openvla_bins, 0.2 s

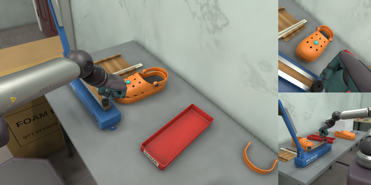R -99 19 767, -9 71 70, 80 -37 48, 0, tips 21 44 80, 17 47 124, 6 44 74, -10 40 66, -22 38 60. Camera 1468, 9 -71 -70

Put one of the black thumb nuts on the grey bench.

129 123 123 128 128 128 0 128 128 128 128 129 128 128 128 128 128 128 128 128 128 128
